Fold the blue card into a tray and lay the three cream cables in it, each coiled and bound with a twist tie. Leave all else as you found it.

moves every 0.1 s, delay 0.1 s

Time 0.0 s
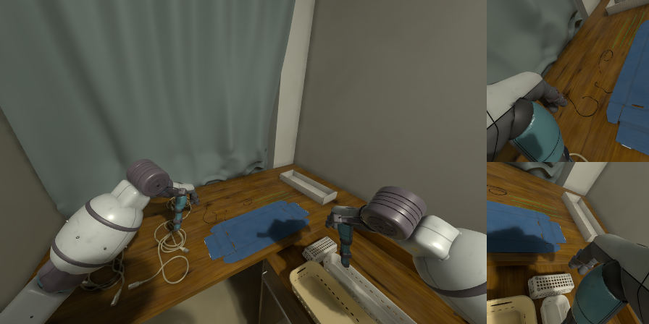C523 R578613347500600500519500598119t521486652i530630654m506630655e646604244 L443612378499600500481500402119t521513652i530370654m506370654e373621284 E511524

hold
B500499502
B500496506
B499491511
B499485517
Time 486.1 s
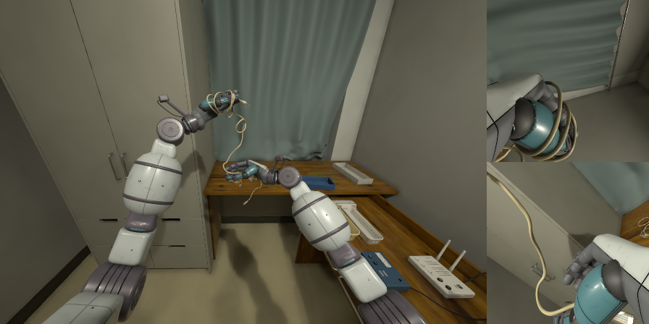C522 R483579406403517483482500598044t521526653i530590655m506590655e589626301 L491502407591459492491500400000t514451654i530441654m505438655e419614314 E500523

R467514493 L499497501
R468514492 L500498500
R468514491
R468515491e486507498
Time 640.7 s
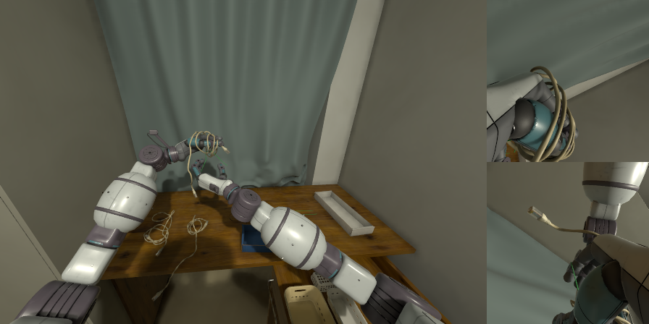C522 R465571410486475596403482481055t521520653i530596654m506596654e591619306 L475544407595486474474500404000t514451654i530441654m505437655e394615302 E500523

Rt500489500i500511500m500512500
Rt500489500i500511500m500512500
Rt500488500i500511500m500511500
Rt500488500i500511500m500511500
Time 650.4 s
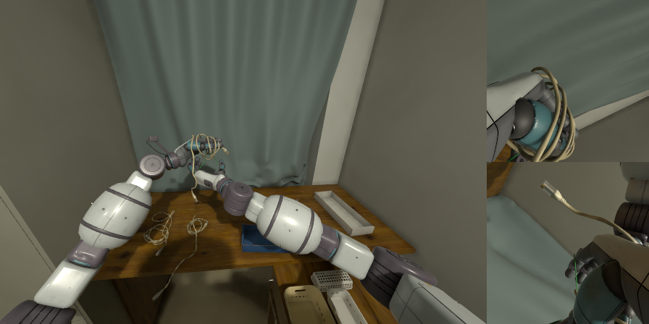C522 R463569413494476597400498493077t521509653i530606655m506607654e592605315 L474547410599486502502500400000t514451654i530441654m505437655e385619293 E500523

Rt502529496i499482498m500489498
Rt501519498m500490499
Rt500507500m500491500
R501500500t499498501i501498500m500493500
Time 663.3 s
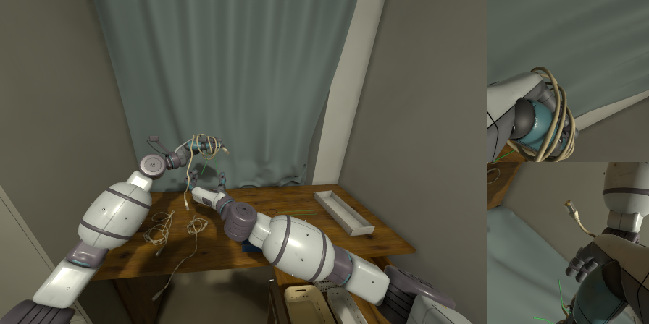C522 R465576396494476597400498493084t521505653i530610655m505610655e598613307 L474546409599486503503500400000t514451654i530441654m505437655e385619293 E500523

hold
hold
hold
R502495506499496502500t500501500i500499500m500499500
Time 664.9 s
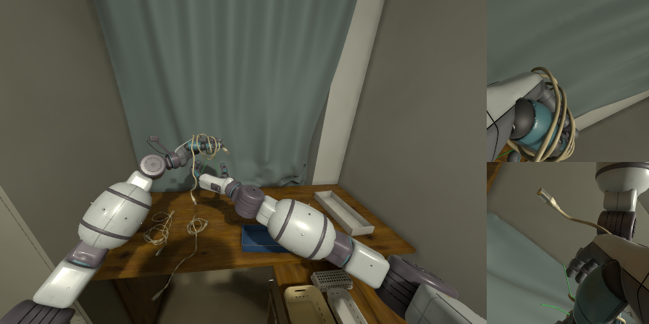C522 R465571408481478596403491479080t521508653i530608655m506608655e599608310 L474546409599486503503500400000t514451654i530442653m505437655e385619293 E500523

Rm500495500 Lt508491498
Rt500504500i500496500m500495500
Rt500504500i500495500m500495500
Rt500504500m500495500
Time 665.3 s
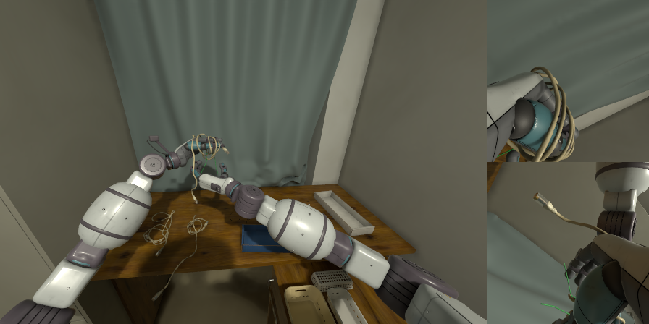C522 R465571408481478596403492479071t521512653i530604655m506602655e599608310 L474546409599486503503500400000t514451653i530442653m505436655e385619293 E500523

Rt500504500i500495500m500495500
Rt500504500i500495500m500495500
Rt500504500i500495500m500495500
Rt500504500i500495500m500495500
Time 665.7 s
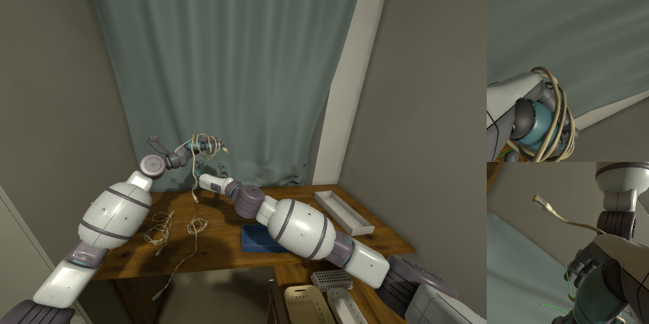C522 R465571408481478596403491479061t522516653i530598655m506597655e599608310 L474546409599486503503500400000t514451653i530442653m505436655e385619293 E500523

Rt500504500i500495500m500495500
Rt500504500i500495500m500495500
Rt500504500i500494500m500495500
Rt500505500i500494500m500495500
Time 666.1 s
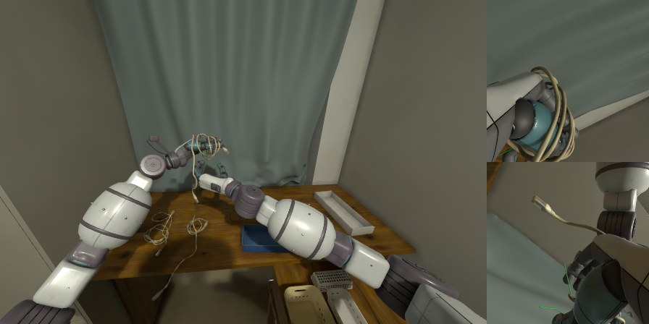C522 R465571408481478596403491479049t522521653i530591655m506590655e599608310 L474546409599486503503500400000t514451653i530442653m505436655e385619293 E500523

Rt500505500i500494500m500495500
Rt500505500i500494500m500495500
Rt500505500i500494500m500495500
Rt500505500i500494500m500495500
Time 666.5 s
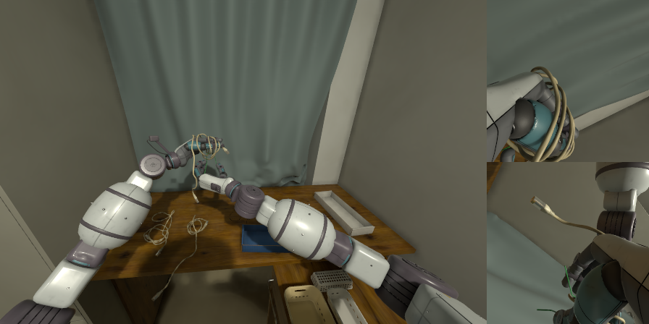C522 R465571408481478596403491479037t522527653i530584655m506584655e599608310 L474546409599486503503500400000t514451653i530442653m505436655e385619293 E500523

Rt500505500i500494500m500495500
Rt500505500i500494500m500495500
Rt500506500i500494500m500494500
Rt499506500i500494500m500494500
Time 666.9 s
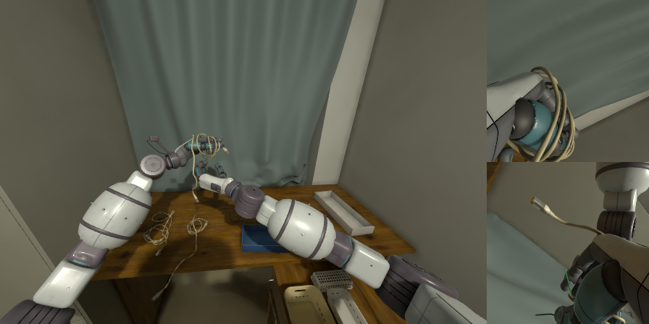C522 R465571408481478596403491479025t522532654i530577655m506578655e599608310 L474546409599486503503500400000t514451653i530442653m505436655e385619293 E500523

Rt499506500i500494500m500494500
Rt500506500i500494500m500494500
Rt500506500i500494500m500494500
Rt500506500i500493500m500494500
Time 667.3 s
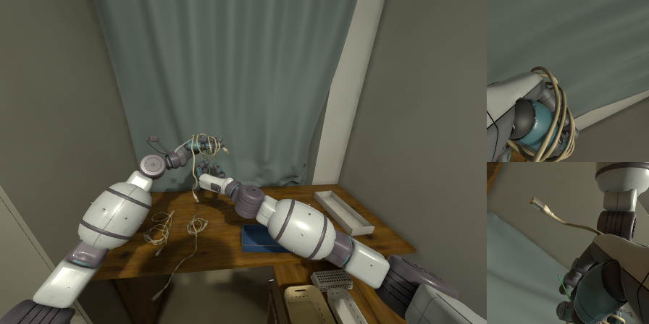C522 R465571408481478596403491479012t521539654i530570655m506571655e599608310 L474546409599486503503500400000t514451653i530442653m505436655e385619293 E500523

Rt500506500i500493500m500494500
Rt500506500i500493499m500494500
Rt500506500m500495500
Rt500506499m500496499
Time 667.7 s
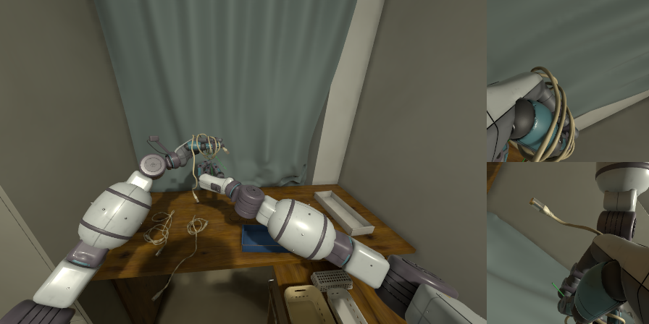C522 R465571408481478596403491479000t522546654i530562655m506563655e599608310 L474546409599486503503500400000t514451653i530442653m505436655e385619293 E500523

Rt500507499
Rt500508499
hold
Rt500504499i500496499
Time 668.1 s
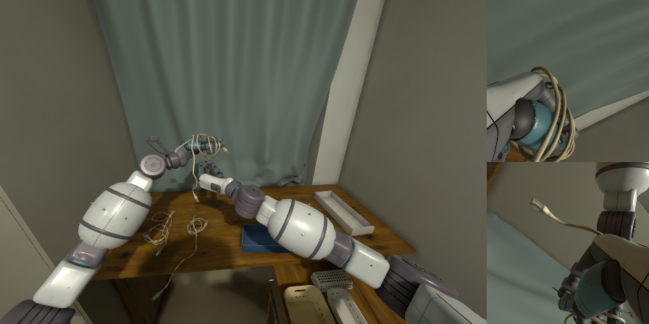C522 R465571408481478596403492479000t522550654i530563655m506561655e599608310 L474546409599486503503500400000t514451653i530442653m505436655e385619293 E500523

Rt500507497i500493498m500498499
Rt501511496i499490496m500496498
Rt501512496
hold
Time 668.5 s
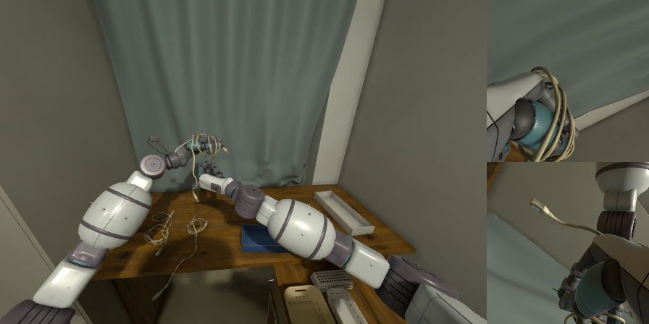C522 R465571408481478596403492479000t521550654i530563655m506560654e599608310 L474546409599486503503500400000t514451653i530442653m505436655e385619293 E500523

hold
Ri500491497
hold
hold
hold
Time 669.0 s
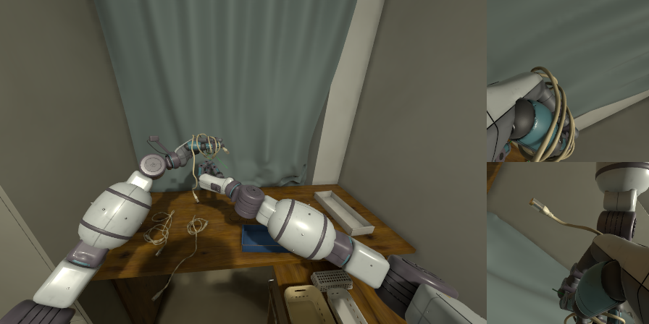C522 R465571408481478596403492479000t520551653i530562655m505559654e599608310 L474546409599486503503500400000t514451653i530442653m505436655e385619293 E500523

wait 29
Rt502507498i499496499m500502500
Rt501489500i500514502m499515502
Rt501472501i500534501m499533502
Rt502467501i500538501m500541502
Rt500470499m501528499
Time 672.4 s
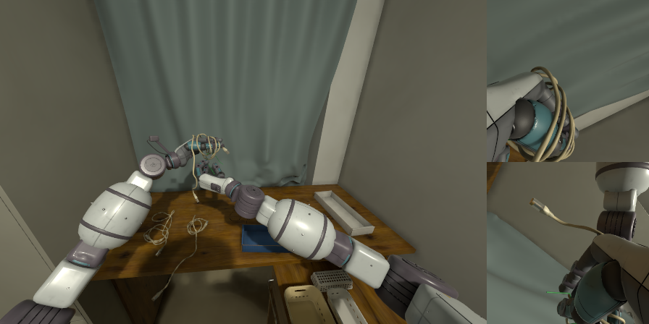C522 R465571408481478596403492479026t521535654i530581658m504581656e599608310 L474546409599486503503500400000t514451653i530442653m505436655e385619293 E500523

Rt500484498i500515497m501515498
Rt500493499
Rt500498500
hold
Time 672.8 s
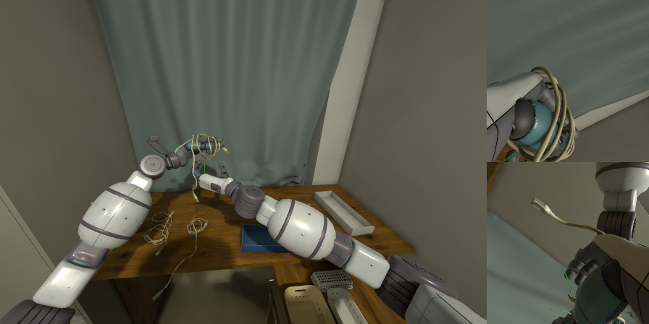C522 R465571408481478596403491479068t521514653i530602655m505603654e599608310 L474546409599486503503500400000t514451653i530442653m505436655e385619293 E500523

hold
hold
hold
hold
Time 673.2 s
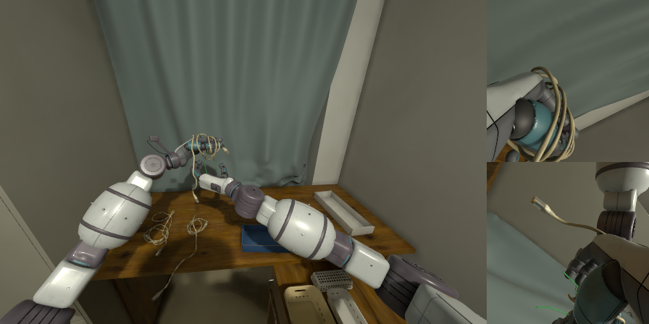C522 R465571408481478596403491479070t521513653i530603654m505603654e599608310 L474546409599486503503500400000t514451653i530442653m505436655e385619293 E500523

hold
hold
hold
hold
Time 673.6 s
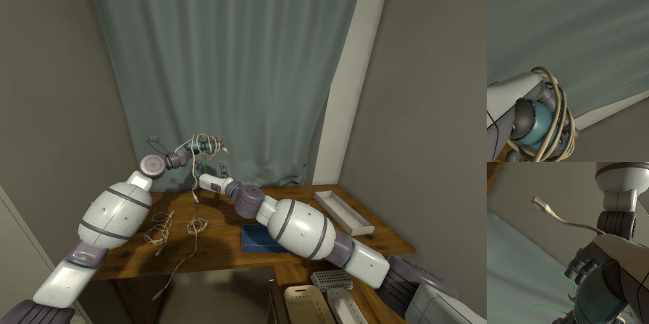C522 R465571408481478596403491479070t521513653i530603654m505603654e599608310 L474546409599486503503500400000t514451653i530442653m505436655e385619293 E500523

hold
R500500499
hold
R500501498
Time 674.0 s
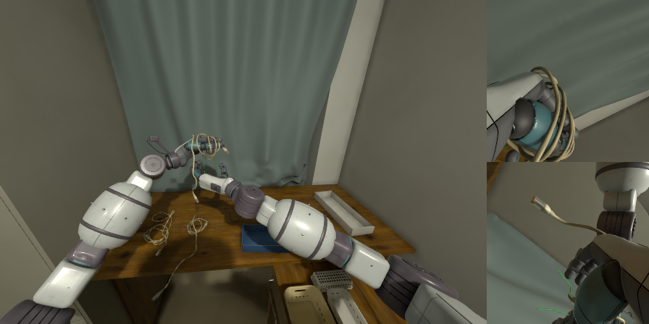C522 R465571408481478596403491479070t521513653i530603654m505603654e599608310 L474546409599486503503500400000t514451653i530442653m505436655e385619293 E500523

R500501497
R501501496
R501501496
R502502495
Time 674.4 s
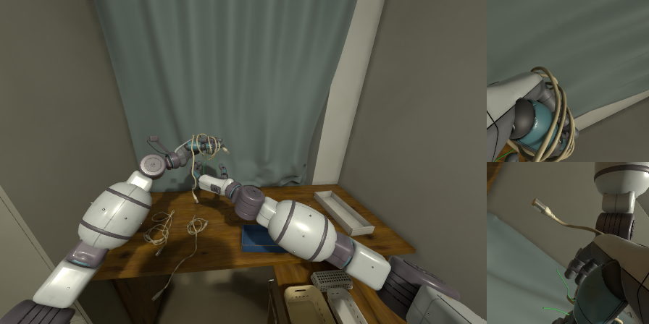C522 R466571406481478596403491479070t521513653i530603654m505603654e600608309 L474546409599486503503500400000t514451653i530442653m505436655e385619293 E500523

R502502494
R502503493
R501503492
R501503492
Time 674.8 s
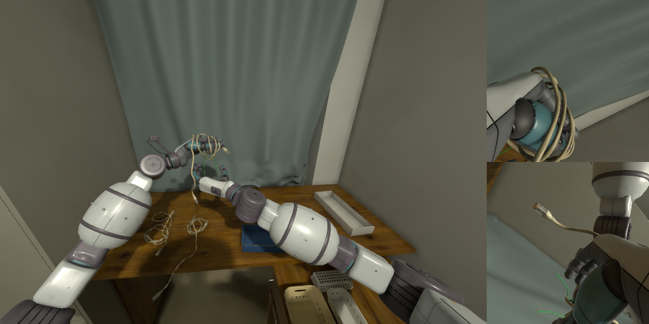C522 R466572404481478596403491479070t521513653i530603654m505603654e601609308 L474546409599486503503500400000t514451653i530442653m505436655e385619293 E500523

R502502491
R502503491e506500496
R502503491e505500497
R501503492
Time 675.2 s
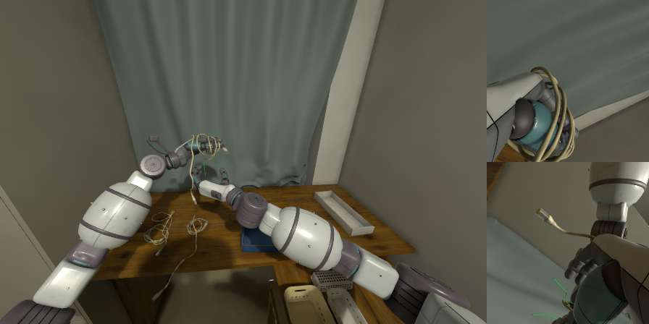C522 R467573401481478596403492479070t521513653i530603654m505603654e603610306 L474546409599486503503500400000t514451653i530442653m505436655e385619293 E500523

R501504492
R501502494
R501501497
hold
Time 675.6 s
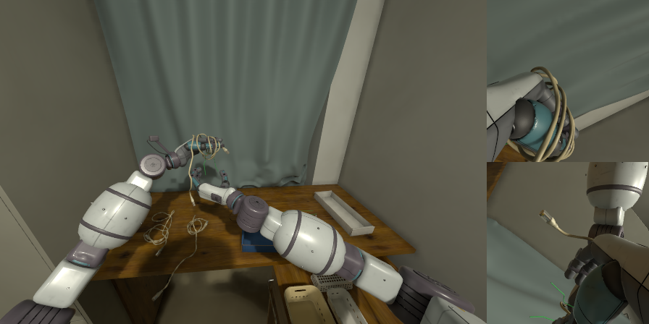C522 R467574397481478596403491479070t521513653i530603654m505603654e604611305 L474546409599486503503500400000t514451653i530442653m505436655e385619293 E500523

hold
hold
hold
hold
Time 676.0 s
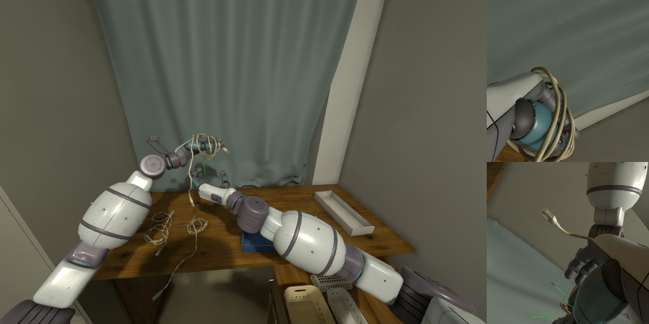C522 R467574397481478596403492479070t521513653i530603654m505603654e604612305 L474546409599486503503500400000t514451653i530442653m505436655e385619293 E500523

L500500500500501500500
R500499501t500497500i500503500m500503500 L500500500500503500500
R500498503499499500500 L500500500500505500500
R500498505 L500500501500506500500
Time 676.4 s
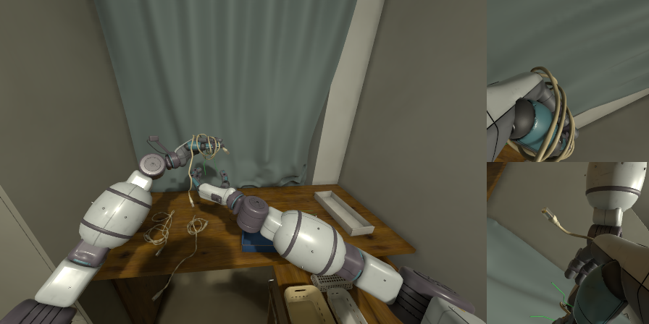C522 R467574398481478596403491479073t521512653i530605654m505605654e604612305 L474546409599486500500500400000t514451653i530442653m505436655e386619294 E500523

R501499505499499501500 L500500501500506500500
R500500505 L500500500500506500500
R500498505499500500500 L500500500500506500500
R500497504499500500500 L500500500500506500500
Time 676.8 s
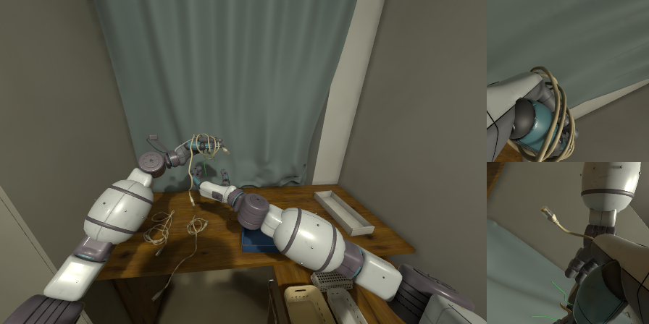C522 R467574400480479596403490478076t521510653i530606654m505606654e604611306 L474546409599486492491500400000t514451653i530442653m505436655e388618296 E500523

R501498504 L500500500500506500500
R500499504499499501500 L500500500500506500500
R500498505 L500499500500506501500
R500498505499500500500 L501500500500506501500
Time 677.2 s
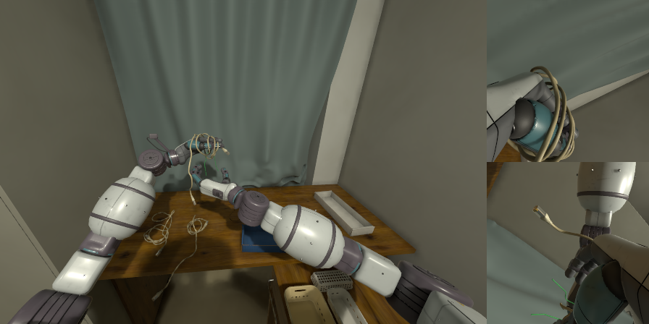C522 R467573401480480596403489477076t521510653i530606654m505606654e604609307 L474546409598486483483500401000t514451653i530442653m505436655e391618298 E500523

R500498504498500500500 L500500500500505500500
R500499502 L500500500500503500500
hold
R500500500
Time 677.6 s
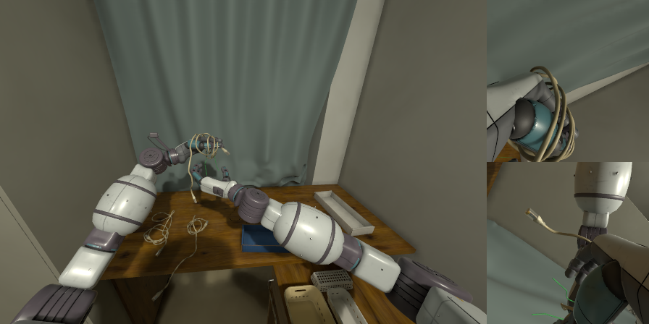C522 R467572403480482596403489477076t521510653i530606654m505606654e604607308 L474546408596486477477500403000t514451653i530442653m505436655e393616300 E500523

hold
hold
hold
hold
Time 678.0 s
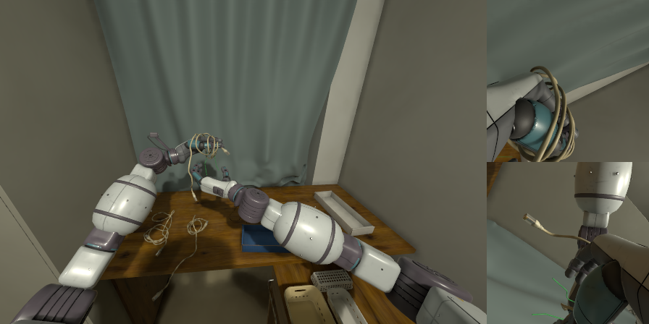C522 R467572403479482596403489477076t521510653i530606654m505606654e604607308 L474546408596486477477500403000t514451653i530442653m505436655e393616301 E500523

hold
hold
hold
Rt500501500i500499500 L500500500500502500500
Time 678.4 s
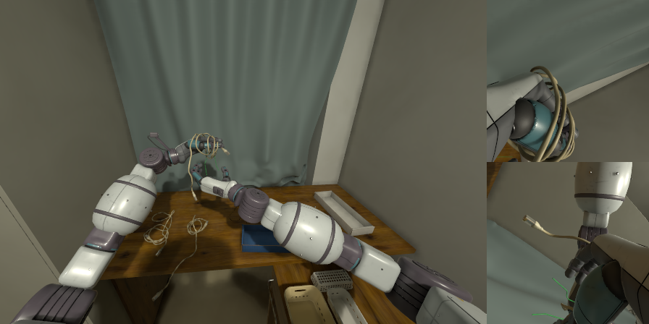C522 R467572403479482596403489477076t521510653i530606654m505606654e604607308 L474546408596486477477500403000t514451653i530442653m505436655e393616301 E500523

R501502501502498500500 L500502497500508500500t508489497i499503499m501505498
R502505503503495500500t500506500i500496500m500498500 L500503494500513500500t508488497
R502506505503495500500t500501500i500498500m500499500 L500503494500514500500t508487497i499504499
R501503507502496500500t500503500i500497500 L500502496500512500500t509485496i500505498m500506497
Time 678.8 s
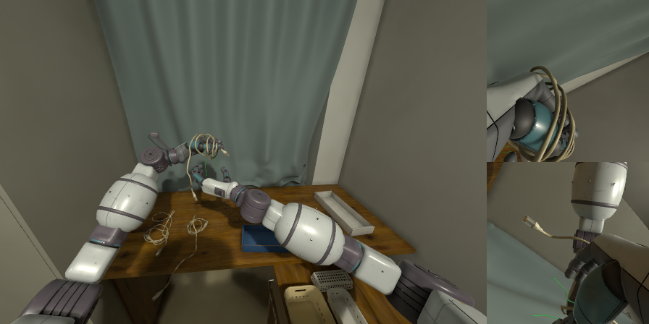C522 R468573404475479595404490473071t521513653i530604654m505605654e604608307 L474547406593486466465500406000t514451653i530442653m506436655e395615303 E500523

R498500508t500499500i499500500m500498500 L500501497500507500500t509483495i500506497
R496497510 Lt508488497i500504499m500505498
R495497512i500501500
R496497511
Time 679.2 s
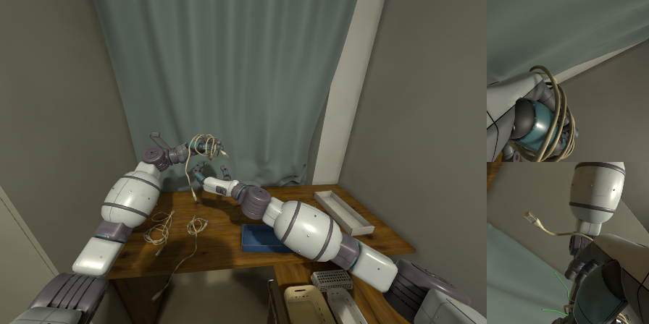C522 R467573407473478594405490470070t521513653i529603654m505604654e603608308 L474548405590486458457500410000t514450653i530441653m505436655e398613306 E500523

R498499507
hold
hold
Rt500501500i500498500m500498500
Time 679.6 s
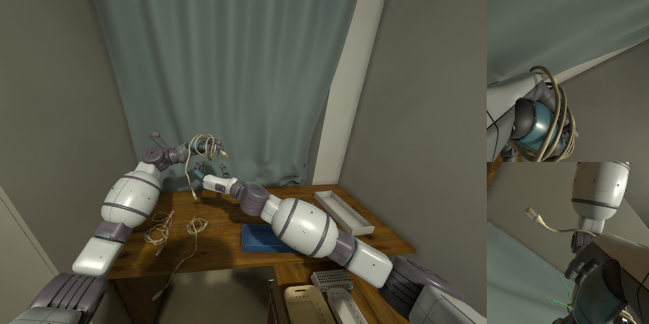C522 R466573410473478594405490470070t521513653i530603654m505603654e601608309 L474548405590486458457500410000t514450653i530442654m505436655e398613306 E500523

Rt500505500i500494500m500495500
R500500501t500508500i500491500m500492500
R500500501t500511500i500489500m500490500
Rt500511500i500489500m500489500
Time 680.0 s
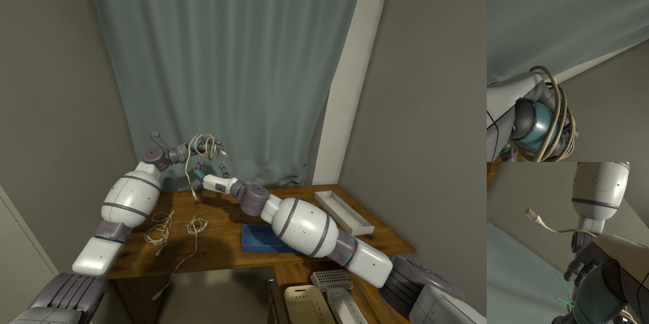C522 R466573410473478594405490470059t521518653i530597654m506597654e601607309 L474548405590486458457500410000t514450653i530442654m505436655e398613306 E500523

Rt500509500i500495500m500495500
Rt500503500i500496500m500495500
Rt500503500
Rt500502499i500497500
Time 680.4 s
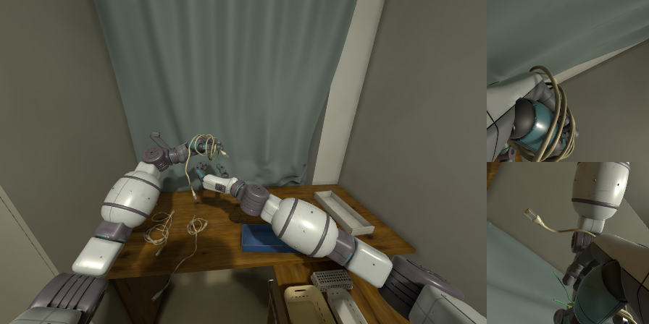C522 R466573410473478594405490470041t522527654i530588654m506589654e601607309 L474548405590486458457500410000t514450653i530442654m505436655e398613306 E500523

Rt500501500i500499500
hold
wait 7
L500500500500501500500
R501500499501498500500 L500500499500504500500
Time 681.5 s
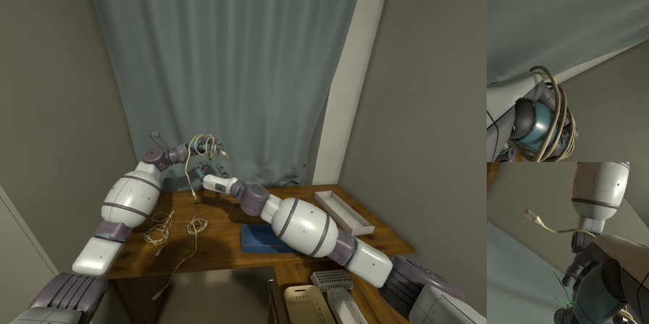C522 R466573410473478594405490470038t522528653i530587654m506587654e601607309 L474548405590486458457500410000t514450653i530442654m505436655e398613306 E500523

R501500499501497501500 L500500498500506500500
R502501500500497502500 L500500498500507501500
R502500499500497502500 L500500498501508501500
R502500499500496501500 L500499498501508500500
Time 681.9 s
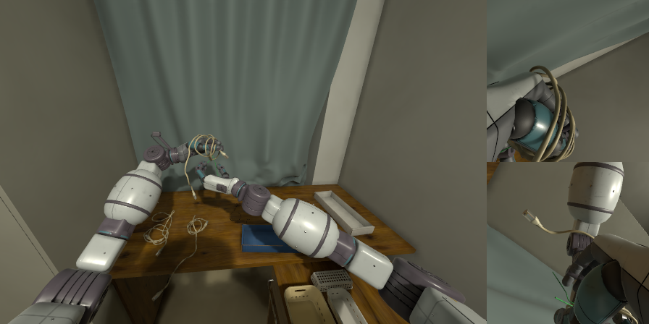C522 R466573410470477593406489467038t522528653i530587654m506587654e601609308 L474548404586486451451499413000t514450653i530442654m505436655e399612308 E500523

R501500499500496501500 L500500498500508500500
R501500499500497501500 L500499497500508500500
R501500499500497501500 L500500497500508500500
R502500499500497501500 L500500498500507500500
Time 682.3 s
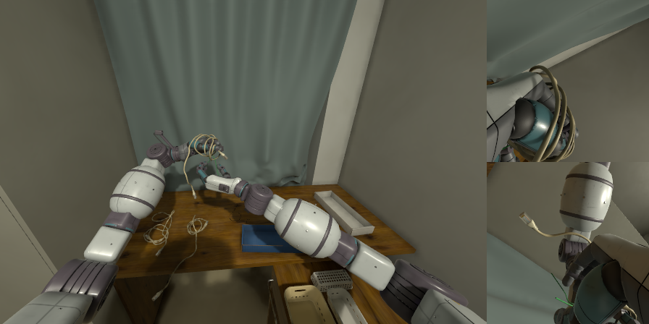C522 R467573409466477591408487463038t522528653i530587654m506587654e602609308 L474548402580486442441500419000t514450653i530442654m505436655e402608311 E500523

R501500499500497501500 L500499498500507500500
R501500500500498501500
L500500499501502501500
R500500500
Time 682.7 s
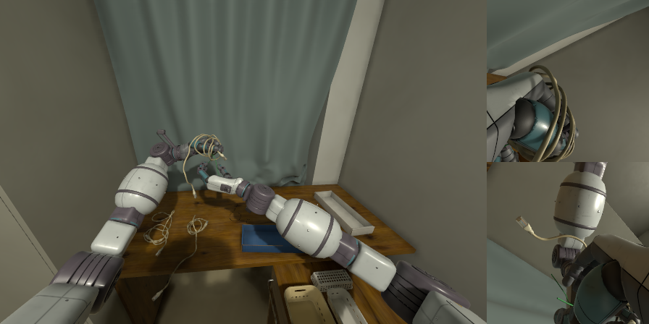C522 R467573409463477590410486459038t522528653i530587654m506587654e602610307 L473548401574485435434500425000t514450653i530442654m505436655e405605314 E500523

hold
L500500500
hold
hold
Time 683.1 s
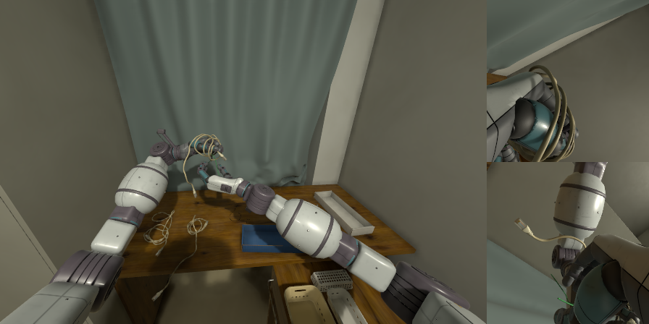C522 R467573409463476590410486459038t522528653i530587654m506587654e602610307 L473548401574487434434500425000t514450653i530442654m505436655e405605314 E500523

hold
hold
hold
hold
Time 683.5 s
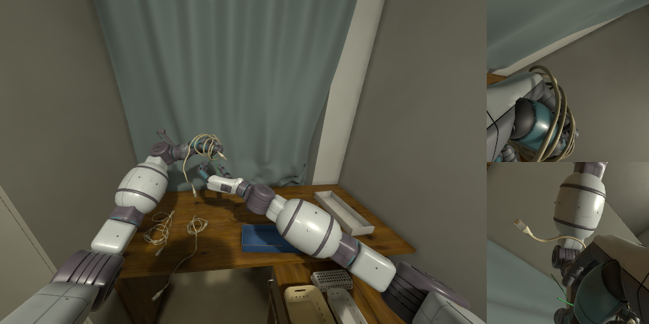C522 R467573409463476590410486459038t522528653i530587654m506587654e602610307 L473548401574487434434500425000t514450653i530442654m505436655e405605314 E500523

R505507491t500497500i500504500m500503500
R509513482t500494500i500507500m500507500
R512517478t500491500i500510500m500510500
R513515478t500492500i500508500m500508500
